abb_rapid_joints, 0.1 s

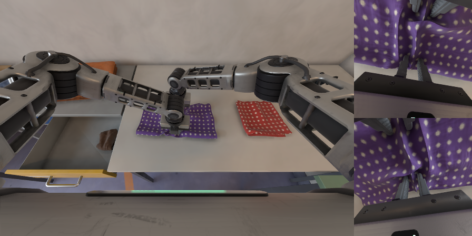R joints 75 6 -106 66 82 -68 -112, 473 -3 817, 1 0 -100, 8 100 0, 23. L joints 77 12 -115 98 66 -65 89, 365 5 814, 10 -1 -100, -9 -100 1, 24. Torso joints 467. Base. Head 0 57. Camera 109 0 1326, 54 0 -84, 0 -100 0
T_ROB_R: MoveAbsJ [74.6,5.7,-106.1,65.5,82.4,-67.6,-111.7], vmax, fine, tool0;
T_ROB_R: g_MoveTo 23.1;
T_ROB_L: MoveAbsJ [77.3,12.4,-114.7,97.8,66.3,-64.8,89.5], vmax, fine, tool0;
T_ROB_L: g_MoveTo 23.7;
Set_torso [466.9];
Set_base [0.0,0.0,0.0];
Set_head [0.0,57.4];

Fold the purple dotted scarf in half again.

T_ROB_R: g_MoveTo 36.1;
T_ROB_L: g_MoveTo 36.7;
